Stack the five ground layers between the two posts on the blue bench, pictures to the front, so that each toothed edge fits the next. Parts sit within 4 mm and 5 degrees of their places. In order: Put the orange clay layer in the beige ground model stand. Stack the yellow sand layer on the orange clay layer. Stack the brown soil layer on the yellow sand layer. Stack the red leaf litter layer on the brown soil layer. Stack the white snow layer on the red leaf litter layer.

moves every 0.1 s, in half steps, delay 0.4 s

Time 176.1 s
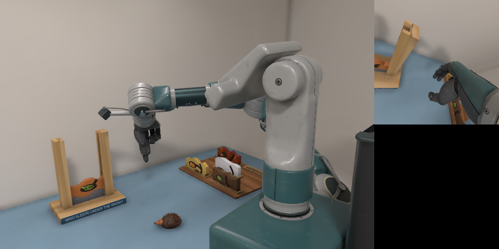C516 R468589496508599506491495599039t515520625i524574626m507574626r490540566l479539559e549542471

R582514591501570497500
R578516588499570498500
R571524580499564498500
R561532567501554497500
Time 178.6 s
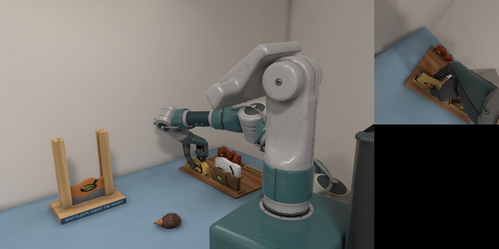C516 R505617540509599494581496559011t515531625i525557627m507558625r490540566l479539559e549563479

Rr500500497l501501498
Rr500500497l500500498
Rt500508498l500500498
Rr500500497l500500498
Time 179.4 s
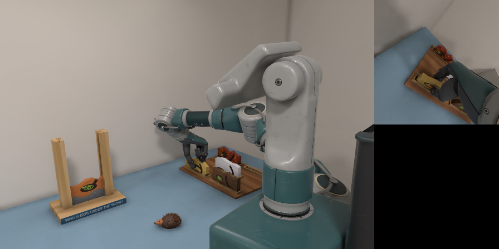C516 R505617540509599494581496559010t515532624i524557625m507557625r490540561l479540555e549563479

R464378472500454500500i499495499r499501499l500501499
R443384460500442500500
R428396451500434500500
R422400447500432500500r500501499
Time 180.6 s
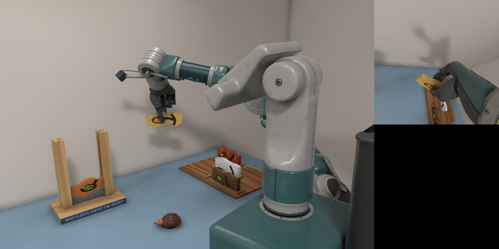C516 R475566520510599505498495600010t514532624i524556626m507558625r490542557l478542552e550539470

R387492423501470502500
R387498423501472502500
R393502427500476500500
R400500433500478500500
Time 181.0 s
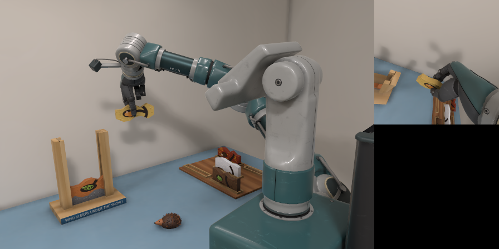C516 R453558506509599507466496594010t514532624i524556626m507558625r490542557l478542552e538536464

R418504444500482500500
R440510459501488502500
R467512475501494502500
R486508489
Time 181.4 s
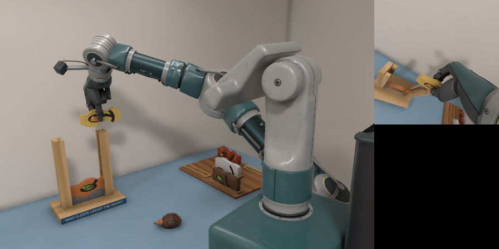C516 R430557491507599509448496586010t514532624i524556626m507558625r490542557l478542552e520537455

R498504495
hold
hold
hold
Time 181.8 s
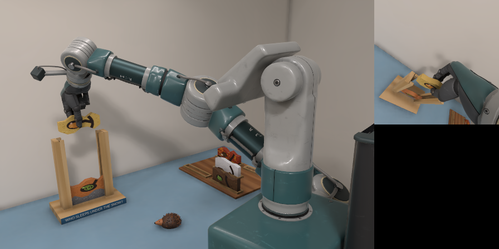C516 R419559484506599509442496581010t514532624i524556626m507558625r490542557l478542552e509540447

hold
R503514497501506502500
R503526497502512504500
R501526497
R501518497
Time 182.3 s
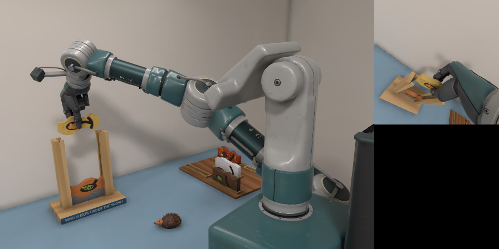C516 R419560484506599509442496581010t514532624i524556626m507558625r490542557l478542552e509540447

R501516497t502508498i500496499m499496498
R501518497
R500512496
R500506496
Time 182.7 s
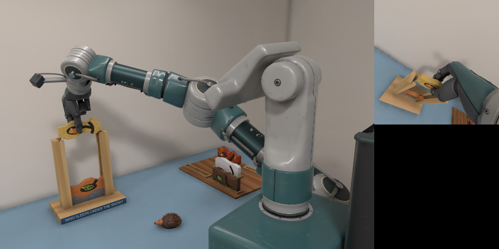C516 R419564484505599510446495584010t514532624i524556626m507558625r490542557l478542552e510540449

hold
hold
hold
R501522497
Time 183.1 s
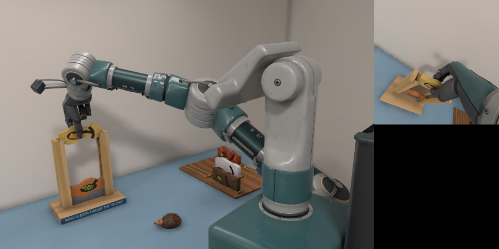C516 R419567484505599509446495584010t515532624i525556626m506557625r490542557l478542552e511541451

R501548497e509510516
R501576497
R500586496
R500592496502498499500
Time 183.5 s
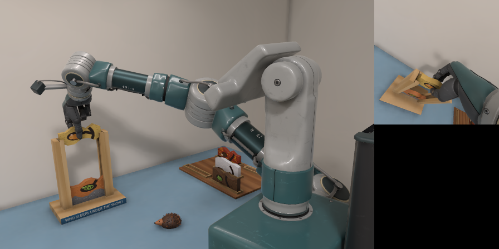C516 R419568484505599509446495584010t515532624i525556626m506557625r490542557l478542552e511541451

R500586496
R502572495
R502558495
R500540496
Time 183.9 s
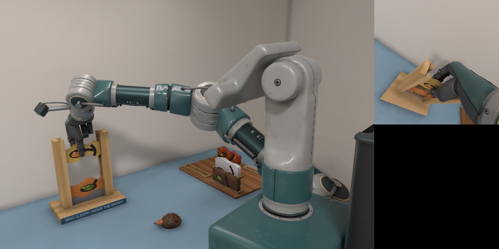C516 R419583484505599510446495584010t515532624i525556626m506557625r490542557l478542552e514545456

R501524497
R501510497
R501504497
R499502498
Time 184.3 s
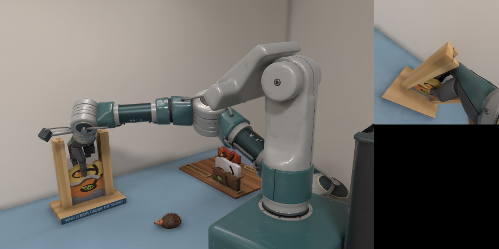C516 R419598483505599510446494584010t515532624i525556626m506558625r490542557l478542552e515550460

hold
hold
hold
hold
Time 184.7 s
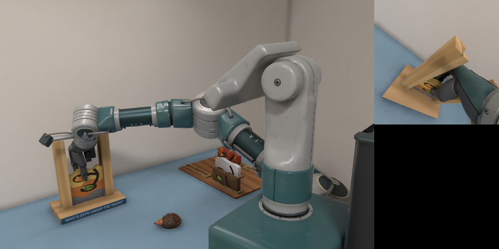C516 R419600483505599510446494584010t515532624i525556626m506558625r490542557l478542552e515551460

hold
Rt500508498m500497499
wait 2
Rt500504499i499498499m500499499
R499498498t501500500i500499500m500499500
R499496498t500499500i500501500m500501500
R501492497t500498500i500502500m500502500
R500470496t500498500i500503500m500503500
R505444491501500502500t500497500i500503500m500503500
R522422466501502502500t500493500i500511500m500508500r500498502l500499502
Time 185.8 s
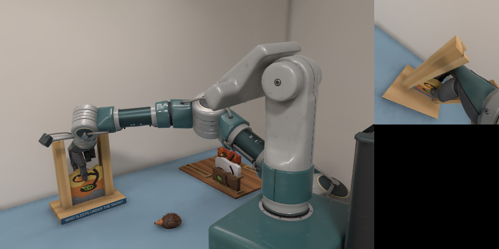C516 R419600484505599510446494584012t515531625i525557626m506558625r490542557l478542552e514551460

R547418438500506500500t500489500i499515499m500512500r500499504l500498505
R575440418500514500500t500493500i499512499l500499504
R598472421500524500500i499506499m500506500r500500502l500500503
R619498467499538498500i500501500r500500502
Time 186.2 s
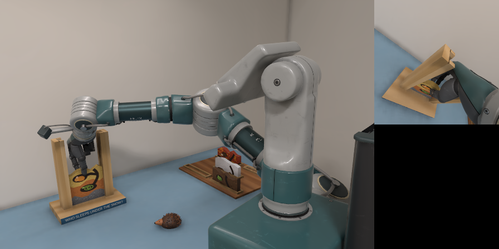C516 R419593483505599510446494584018t515528625i525561626m506561625r490542557l478542552e515549459

R628510517499550498500r500500502l500500502
R634518550497556499500r500500502
R633520559497558499500r500500502e576498528
R633520559498560496500r500500502l501500501e577502525
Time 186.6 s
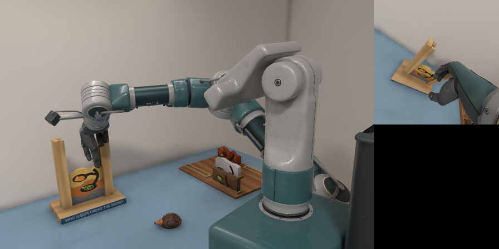C516 R436583468505599510456493590039t515520625i524574625m506573625r490541561l478540556e525538460

R633520559498560496500r500500502e576508523
R632520560499560498500e578500513
R632520562499560498500r500499501l500499501e580498508
R633518559499558498500r500499501e579508511
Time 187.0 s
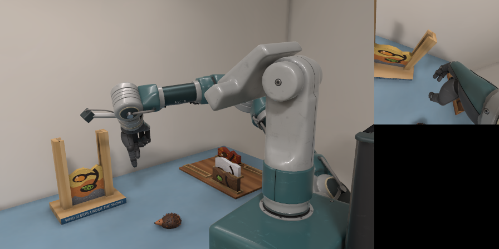C516 R463586479508599506494494600039t515520625i524573626m506573625r490541564l478540558e541536466

R634520561499558498500e582522516
R634520561499560498500e579530515
R632520560499558498500e576534512
R620526554499552498500e569536509
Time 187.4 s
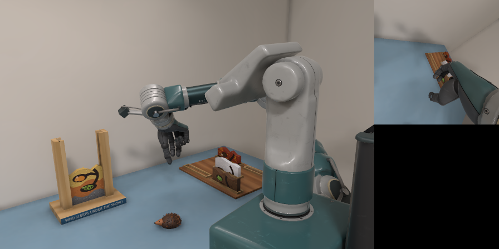C516 R490590491510599501534495594039t515520625i524573626m506573625r490540565l478540559e557536469

R601534545499544498500
R565544528501530497500
R530548513502516499500
R509536500
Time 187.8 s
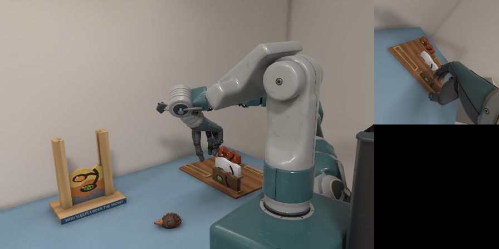C516 R516594504509599496568496573039t515520625i524573626m506573625r490540566l478539560e574541472

R501516497
R501504497
hold
hold
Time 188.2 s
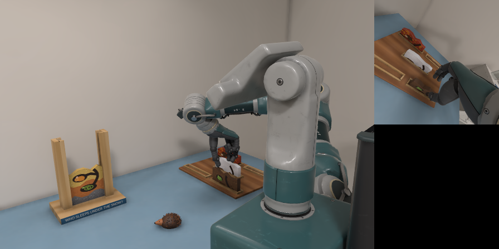C516 R528603509509599494581496559039t515520625i524573626m506573625r490540566l478539560e582548473

hold
R500518496499500498500t500506500i500495500m500495500
R501538493
R502550495t500506500i500494500m500495500
R501546497t500505500i500494500m500495500
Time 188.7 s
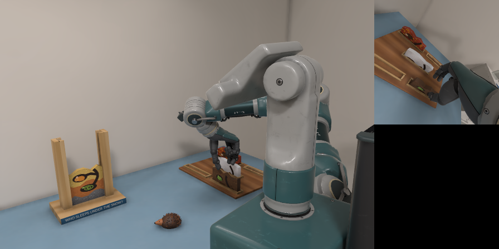C516 R528604509509599495581496559039t515520625i524573626m506573625r490540566l478539560e582549474

R501536497t500505500i500494500m500495500
R500524496500500500500t500505500i500494500m500495500
R500512496t500505500i500494500m500495500
R499506498t500505500i500494500m500495500
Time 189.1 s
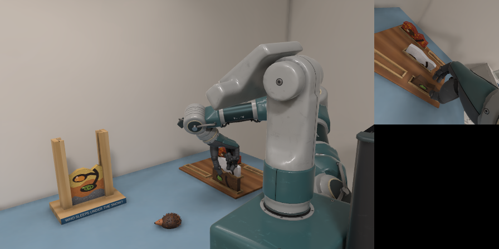C516 R528611509510599494581495559028t515525625i524568626m506568625r490540566l478539560e582551475

Rt500505500i500494500m500495500
Rt500501500i500499500m500495500
Rm500495500
Rt501507498i499495499m500499499
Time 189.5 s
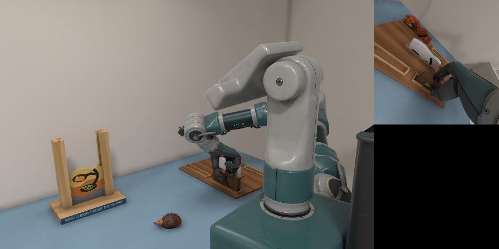C516 R528617509510599494581495559016t515531625i524561626m506562625r490540566l478539560e582553476

Rt501512497i499493498m500498498r500500497l501500497
hold
Rm500496498r500500497
Rr500500497l501501498
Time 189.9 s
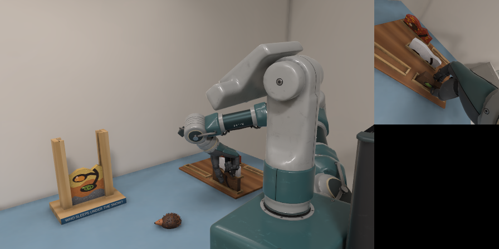C516 R528617509510599494581495559012t515531625i524559626m506558626r490540566l478539560e582554476

R501494497l501501498
R501470497500494500500r500500497l500500498
R497438497500486500500r500500497l500500498e512476488
R482402493500472500500e509462481
